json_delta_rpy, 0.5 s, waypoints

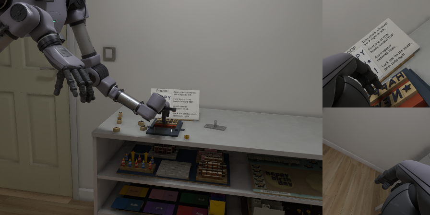R 430 -247 345, 0 0 -100, 100 0 0, 96, tips 15 -12 123, 26 105 124, 5 106 125, -16 106 122, -40 102 103. L 371 540 58, -11 42 -90, 23 -87 -43, 42, tips 15 -18 125, 23 -75 125, 5 -75 126, -11 -40 66, -27 -37 60. Base. Camera 1031 -959 558, -40 88 -26, 90 42 4

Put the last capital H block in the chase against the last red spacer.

{"right": {"position": {"x": 0.0, "y": -0.1, "z": 0.0}}, "left": {"position": {"x": -86.0, "y": -13.1, "z": 11.1}, "rotation": {"roll": -4.0, "pitch": -1.1, "yaw": 1.3}, "grip": 0.31, "thumb": {"thumb_x": 0.5, "thumb_y": -6.8, "thumb_z": -0.9}, "index": {"index_x": -0.1, "index_y": 3.6, "index_z": 0.0}, "middle": {"middle_x": 0.0, "middle_y": 3.7, "middle_z": -0.6}, "ring": {"ring_x": 0.0, "ring_y": 0.0, "ring_z": -0.9}, "little": {"little_x": -0.1, "little_y": 0.0, "little_z": -0.9}}, "base": {"forward": -0.1, "left": 0.1, "turn_left": 0.0}}
